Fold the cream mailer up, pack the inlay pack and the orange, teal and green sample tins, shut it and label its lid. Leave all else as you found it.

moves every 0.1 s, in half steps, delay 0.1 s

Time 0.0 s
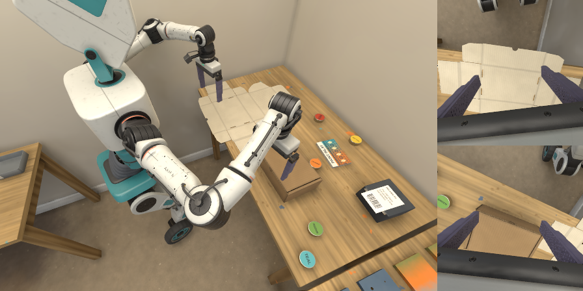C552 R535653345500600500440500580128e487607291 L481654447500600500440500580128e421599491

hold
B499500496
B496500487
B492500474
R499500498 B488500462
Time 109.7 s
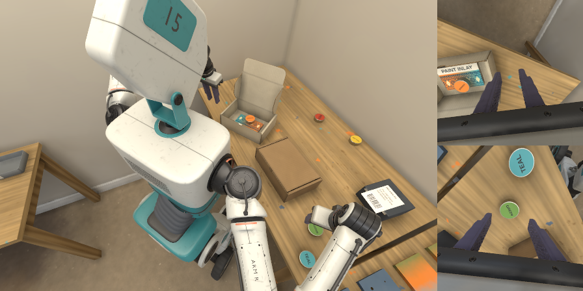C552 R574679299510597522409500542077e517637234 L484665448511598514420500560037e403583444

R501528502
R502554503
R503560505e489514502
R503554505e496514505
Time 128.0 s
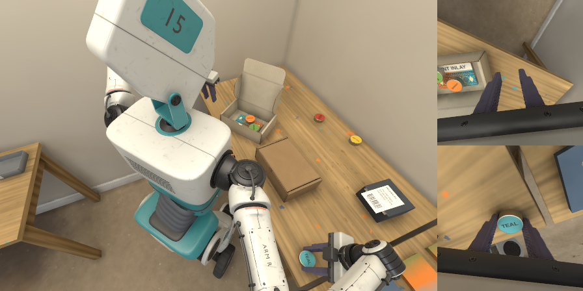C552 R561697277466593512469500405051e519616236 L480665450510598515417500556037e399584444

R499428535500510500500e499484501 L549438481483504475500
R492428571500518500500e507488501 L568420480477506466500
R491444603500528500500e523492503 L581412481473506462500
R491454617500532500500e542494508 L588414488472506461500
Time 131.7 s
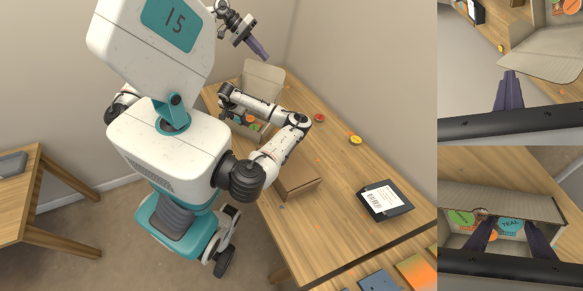C552 R514686436521593530419499559062e560631372 L544618455570563466453576544000e432596445

R539400463500498511483e552434459
R552406450501496516500e566440436
R559410443502498518490e566460419
R566414442499498518500
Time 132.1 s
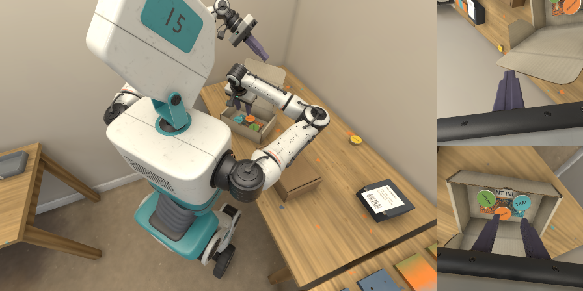C552 R523664427512594531419491558035e573619358 L544618455570563466453576544000e432595445

R570418446497496520486
R579424460500496523500
R592430478503496525487
R602444497503496525500
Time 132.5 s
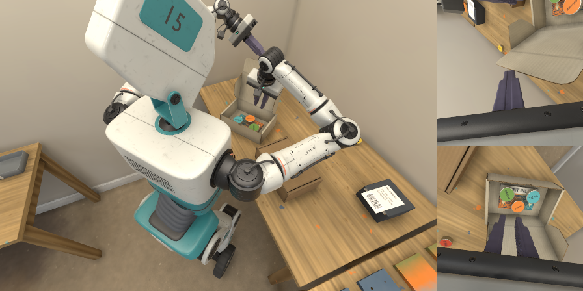C552 R537648417498595531420480556021e581617344 L544618455570563466453576544000e432596446

R606458515504496527495
R605482533504496530500
R599504550503494531500
R574522565503494531500
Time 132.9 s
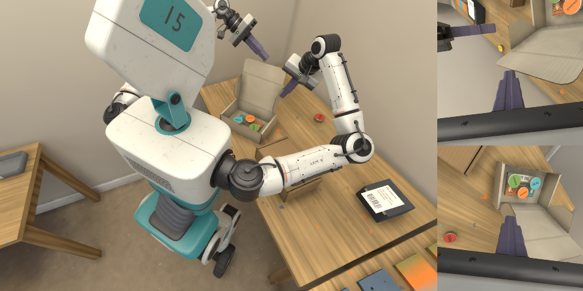C552 R563638421472590534426458552000e584619337 L544618455570563467453576544000e432596446

R548534573502496530500
R510530583504498524500
R459518592507500516500
R431508589507500510500
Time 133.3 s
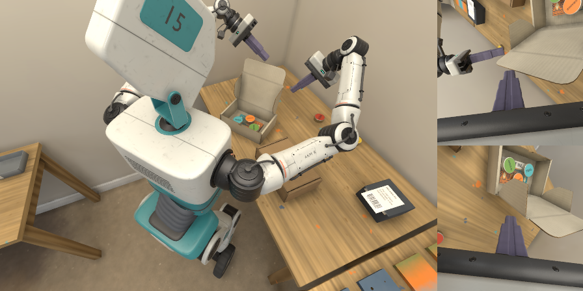C552 R570644438452580535435440548000e578621352 L544618455570563467453576544000e432596445

R431504575507502507500
R452502548506502503500
R479500518
R496500504
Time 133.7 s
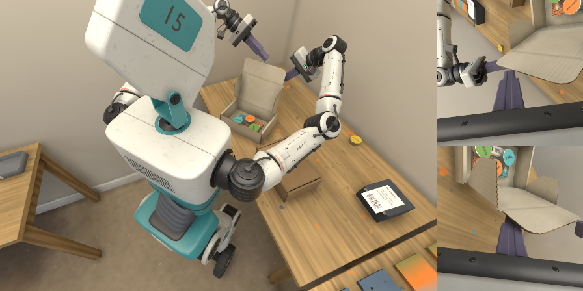C552 R558645451448577538438436545000e573621359 L544618455570563467453576544000e432596445

hold
hold
L499510499
L497520497
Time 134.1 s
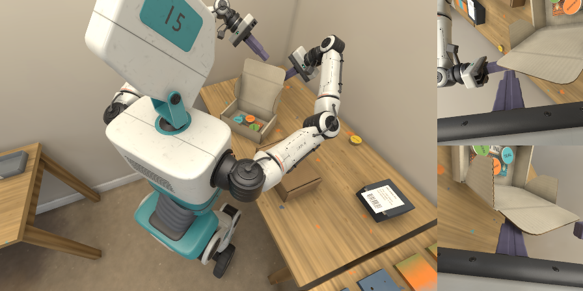C552 R558645452449577538438436545000e573622359 L544618455570563467453576544000e432596445

L494520494
L491512489
L489506483
L484504479
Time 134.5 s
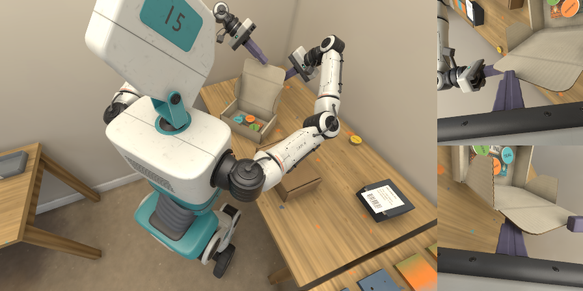C552 R558645452449577538438436545000e573622359 L543621454571562467453576544000e427597447

L474506466
R496500501 L466508455
R477502506e501500499 L462512448
R456506510e500506500 L462520448
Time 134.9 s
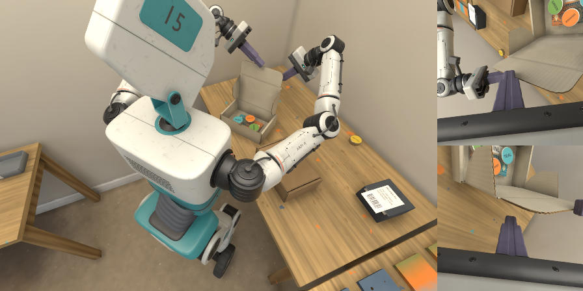C552 R557644452448577538438436545000e573622359 L537621445571562467454577544000e416596449

R445510513e499510501 L459538445
R438510512e496514504 L456562442e443508503
R439510499e501520496 L459588445e451516504
R443510486e510522484 L466608455e465518504
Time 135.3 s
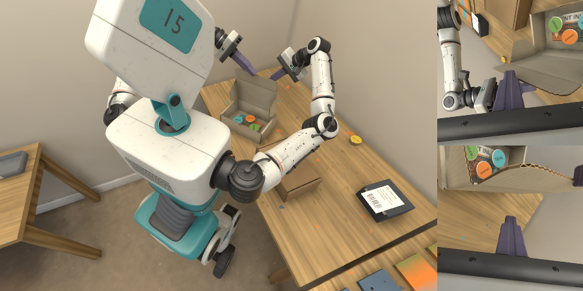C552 R545646454449577538438436545000e573624359 L529624434573560467455578544000e406596450

R457510475e514520477 L476602465506500514500e486504500
R464506465e517516472 L479584468513498518500e508482494
R464514454 L483578472518496521500e521464490
R462526445 L486578475523496523500e532452484
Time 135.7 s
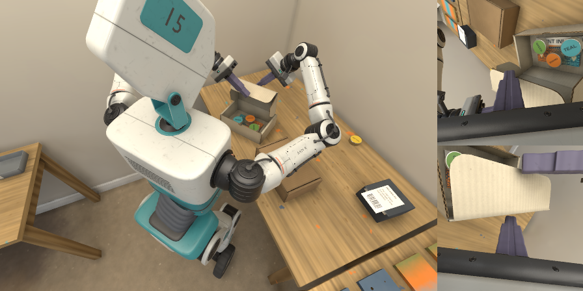C552 R534648447449577539438436545000e577629352 L522647425566569472447570548000e403595449

R463534446 L486576477524494524500
R466540452 L489568480524494521500
R470546459 L490560484523494520500
R474550463 L490554487520496520500
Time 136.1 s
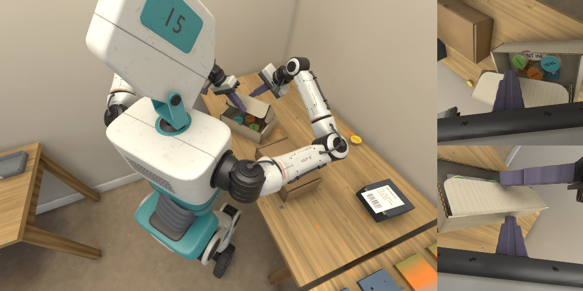C552 R526655437449576540438435545000e580636343 L518664419554583488435550557000e414583444

R479552470 L493548490511498525500
R483552477 L489540492504500533500e564494484
R489548483494498497500 L459516496499502533500e525494491
R491544489494498494500 L428490505493502527500
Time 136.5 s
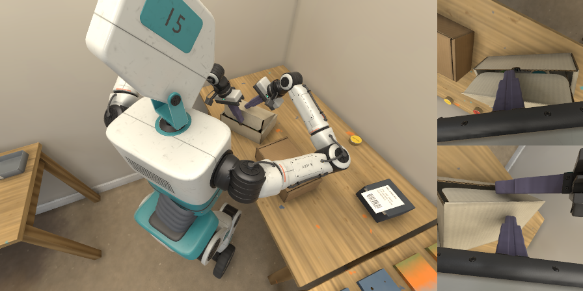C552 R522664431449576539438436545000e581640339 L516673417537593495426533559000e425581441

R493542493491500489500 L418472523482502516500
R496542496489500486500 L422468544473504507500
R497536497489498486500 L432468568470504504500
R500528500489500486500 L441468582475504506500e436542519
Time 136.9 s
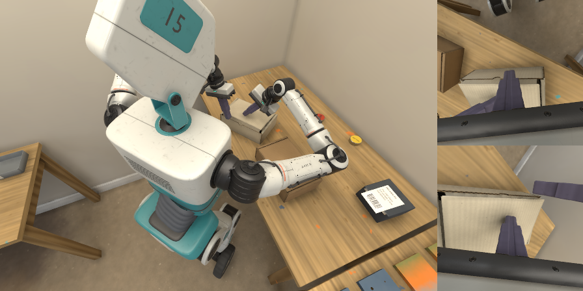C552 R521673429455582534434443549000e580641341 L499669422524596483423529557000e411585445

R500516500491500489500 L450472594484502504500e456524507
R501506501494500492500 L459478592
L476488558
L494496520
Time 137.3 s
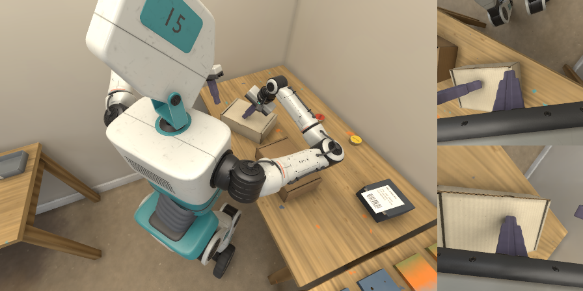C552 R521677429463588528428453552000e578639346 L487663444522593471423535554000e399593448

hold
hold
hold
L500500500
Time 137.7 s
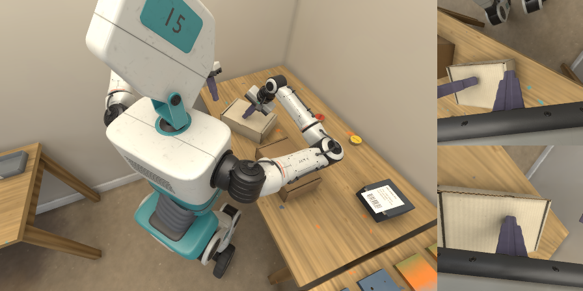C552 R521677429462588528429453552000e578639346 L487662444522593471423534554000e399593448

R506482494
R517448486
R530432473
R538440462
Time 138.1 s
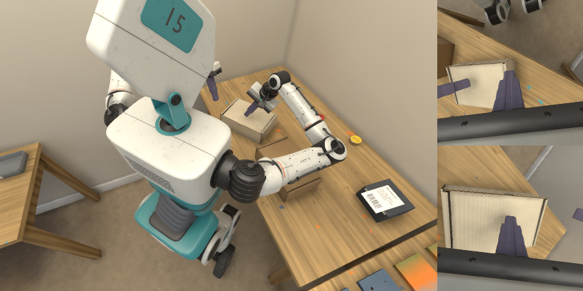C552 R524668426463588528429453552000e580635343 L487662444522593471423534554000e399592448

R534460466
R517482486
R503498497
hold
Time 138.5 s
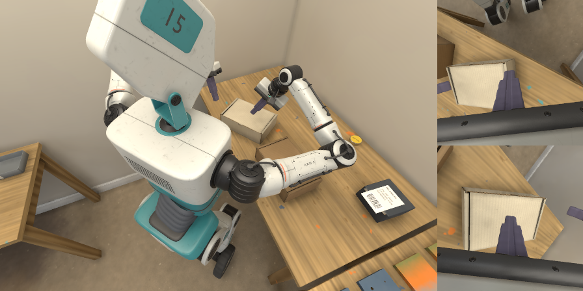C552 R529663421462588528429453552000e583633339 L487662444522593471423534554000e399593448

hold
B502500495
B506500481
L503500500500502500500 B511500464
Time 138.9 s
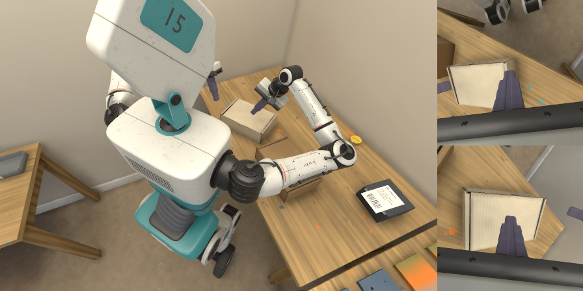C552 R531663421463588529430453554000e583633337 L490662444521593471425535556000e403593450

B514499454
R503500500 B514499455
R501500498 B510500467
B505500485
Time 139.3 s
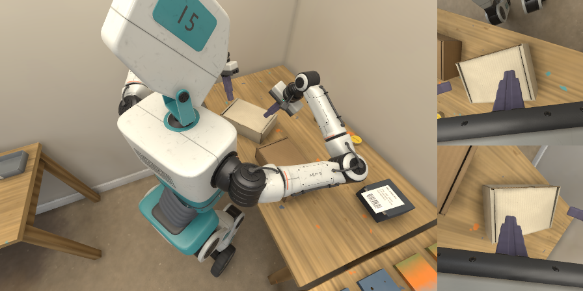C552 R546663414467588534437453562000e586633325 L508662443516593468433534566000e422593460

R496500502 L496500502
L497500500
R500500500
hold
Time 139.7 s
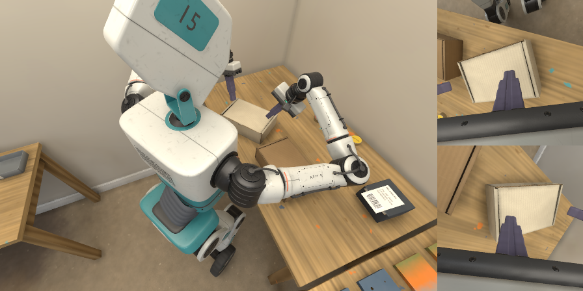C552 R546663414467588534438453562000e586633325 L508662443517593468433534566000e422593460

hold
hold
R521502468506514502510 L495510524514480501500
R540504435514530505511 L493518544527464500500
R552504411518538506500 L496510526520476500500
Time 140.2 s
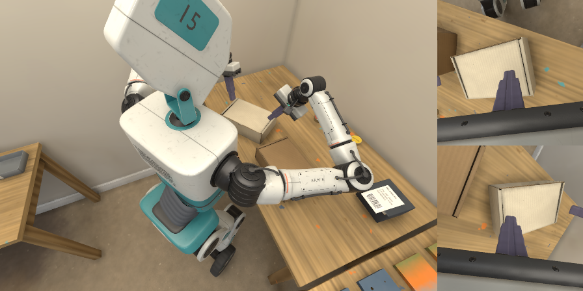C552 R550663407470586542446449567000e587635312 L507664448520596481425528559000e419590459

R556504405518542506517 L499502509507492500500
R554504411518540506500
R551504416515538506500e442446337 L500500500
R547504421514536505506e425416355
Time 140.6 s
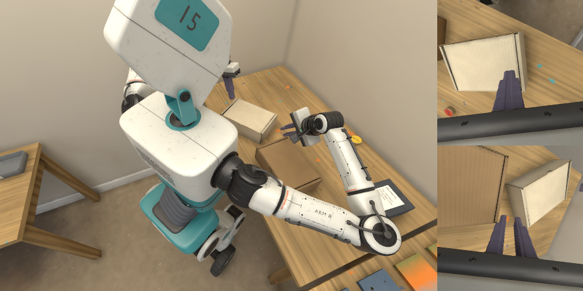C552 R562664387483577561470437572017e579627273 L507665449521597484423526558000e418590459

R547504425514532505500e413390378
R545504427514532505507e404394401
R553504420516538504500e389410418
R562502407521544505506
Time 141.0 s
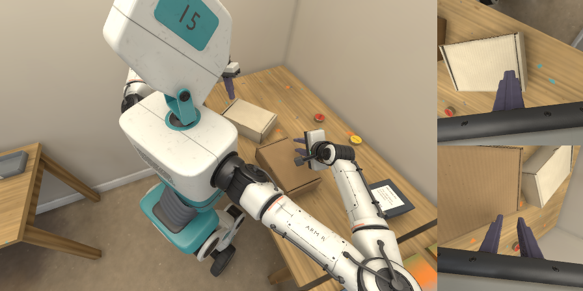C552 R572665370498569572491428569030e557605249 L507665449521597484423526558000e419589459

R568502396521546505500
R567502393521548505503
R567506393520548507500
R566508392520548507500
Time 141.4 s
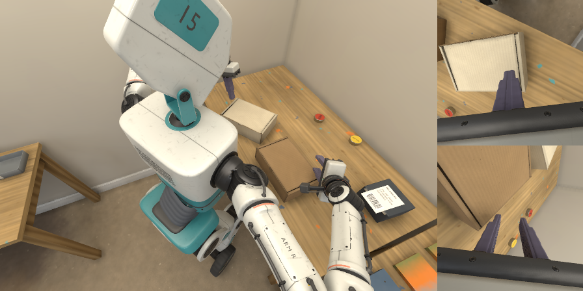C552 R585666350520558579515419556039e535601239 L507665449521597484423526558000e418589459

R566508392521548508500
R564508391521550508500
R555508407517544507500
R543506430514534505500
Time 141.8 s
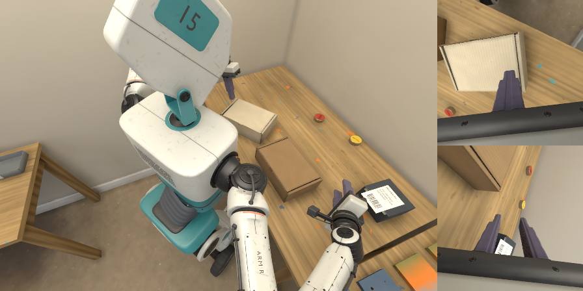C552 R599667326546546575536412532039e512613233 L507665449521597484423526558000e418589459

R539504442512528504500e483494503
R539508449509526504500e503468502
R544528470506520502500e521498498
R545542493504514501500e537534497
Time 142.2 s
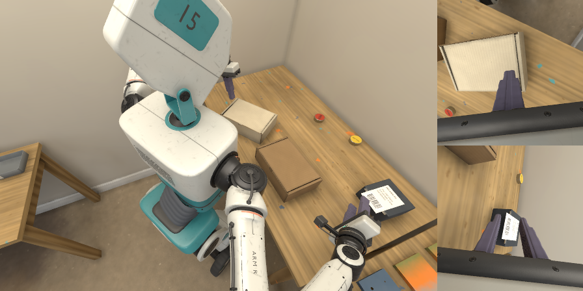C552 R608669313560542568544411516039e506613233 L507665449521597484423526558000e419589459

R529528504
R509508501502502501500
hold
hold
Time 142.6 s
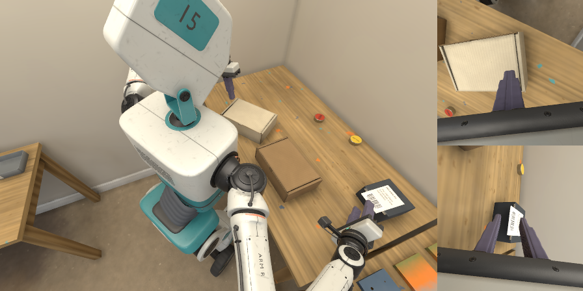C552 R613674313563540566545411511039e511619232 L507665449521597484423526558000e419589459

R512506504503500485497
R526512509505500472495
R529512511508500471500
R523512512508500476500e490594520
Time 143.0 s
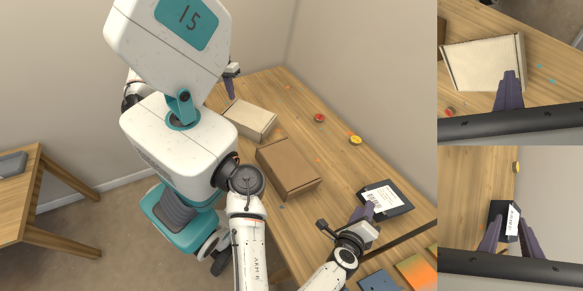C552 R617676315568529567532406508034e509631233 L507665449521597484423526558000e419589459

R525510513505500479500e508560516
R534508515502500487500e528538513
R533504516e533524509
R517502510e519510504
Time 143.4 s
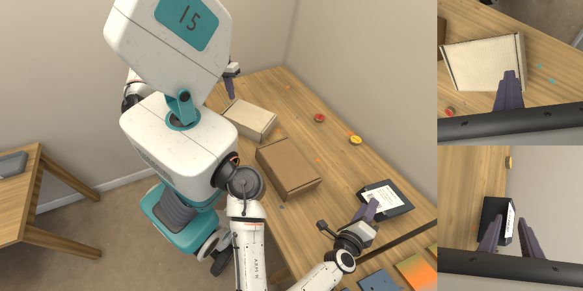C552 R624678318571518568520402505034e512649237 L507665449521597484423526558000e419589459

R506500502500500500500e506500499
R500498500
R500500500500500500466
hold
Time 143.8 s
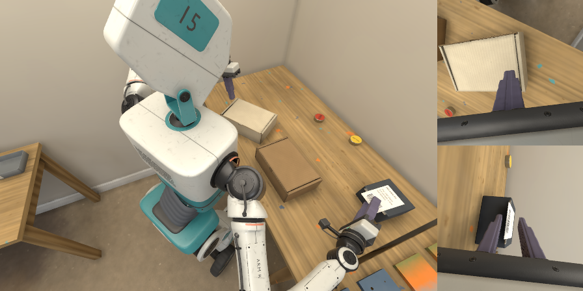C552 R625678319571518568520402505034e513649237 L507665449521597484423526558000e419590459

hold
hold
hold
hold
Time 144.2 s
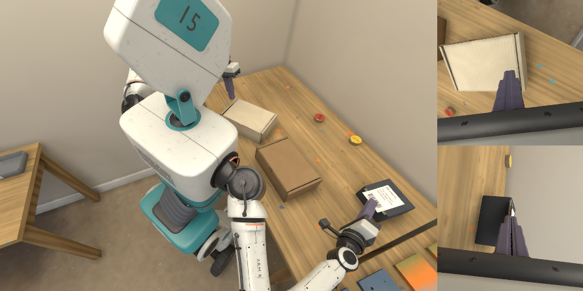C552 R625678318571518568520402505000e513649237 L507665449521597484423526558000e419589459

R497492500
R494476498
R488458496e489474492
R486444495e485466489
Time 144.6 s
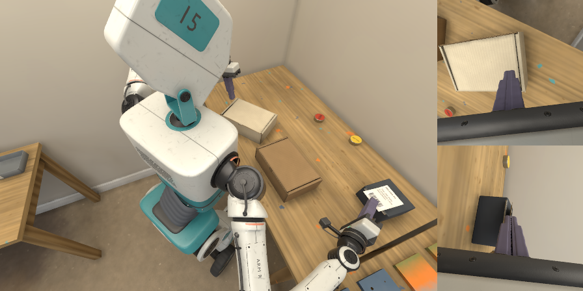C552 R624674318571518568520402505000e513647237 L507665449521597484423526558000e419590459

R485438497e485462489
R485436497e485458489
R488444496e486466492
R494470498
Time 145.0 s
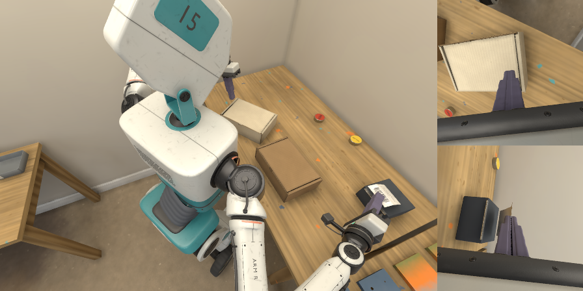C552 R621660317571518568520402505000e509638234 L507665449521597484423526558000e419589459

hold
hold
hold
hold
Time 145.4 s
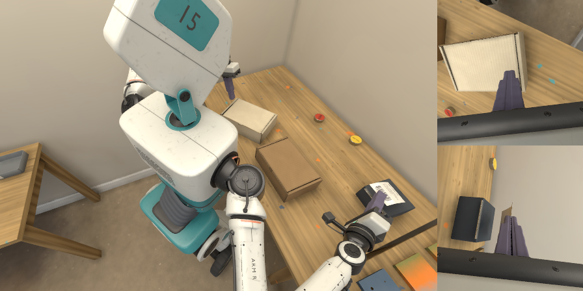C552 R621658317571518568520402505000e508636234 L507665449521597484423526558000e419589459

R470498538497478500500
R438496579492456501500
R423496600490444500500
R414496608489438502500
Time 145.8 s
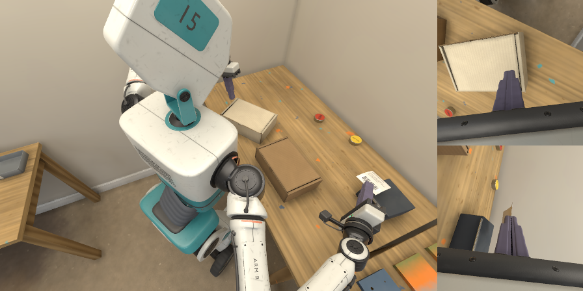C552 R609658332549522584517403515000e514635234 L507665449521597484423526558000e419589459

R412494612489436502500
R410494611489436502500
R413494607489438502500
R416496607489440502500
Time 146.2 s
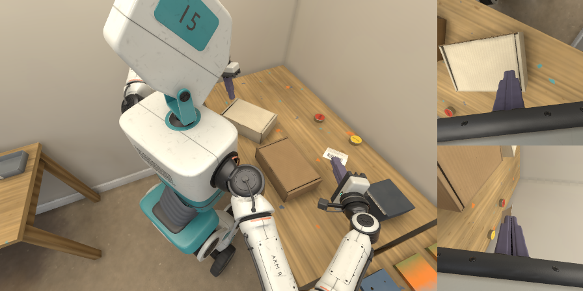C552 R590656356504530595508405530000e536631237 L507665449521597484423526558000e419589459

R418496606490440500500
R418494604492440501500
R419494602490442503500
R420494600489444502500
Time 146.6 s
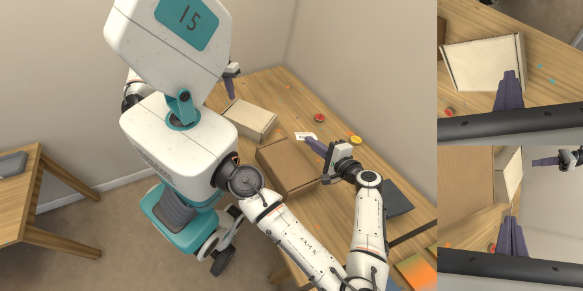C552 R572655380462537585493408538000e565624255 L507665449521597484423526558000e419589459

R420496600490444500500
R421496599490444500500
R423496597490444500500e569486675
R423496597492446501500e544510682
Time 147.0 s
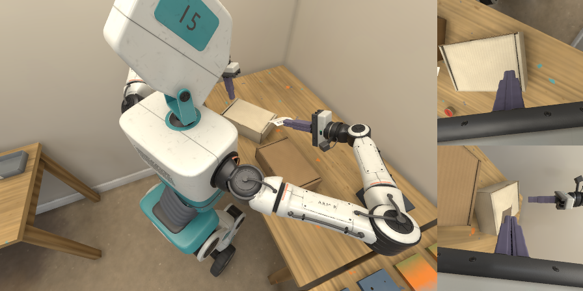C552 R555654402430543557476411538000e586617290 L507665449521597484423526558000e419589459

R424496595492448501500e522530686
R429494592492450501500e492542689 Le500498500
R433498582492456501500e469536677
R439502577493460500500e445524672
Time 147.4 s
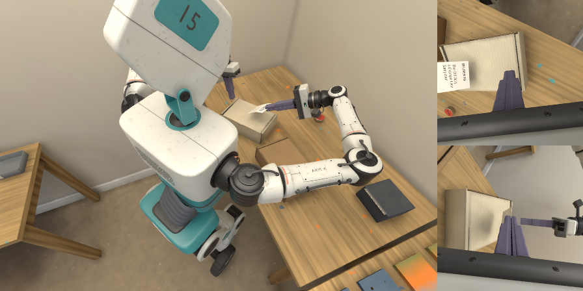C552 R539653421413544523464413533000e585624332 L507665449521597484423526558000e419589459

R451514561496468499500e438524638
R465542539497484500500e453538582
R487560515500496500500
R510562497
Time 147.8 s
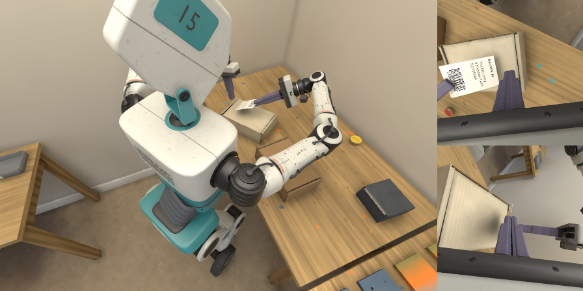C552 R531661431411544507460413529000e575632352 L507665449521597484423526558000e419589459

R521558488 L515508489
R522554486 L541522468
R515542489 L556534457
L554540460e563502494
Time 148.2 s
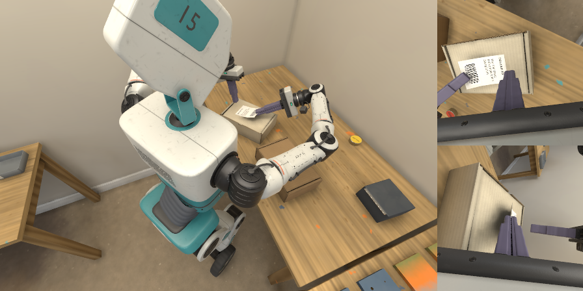C552 R535673428411544508460413529000e575637350 L514669443520597484423526558000e427590459

L537534472
L517516487
hold
R500500500
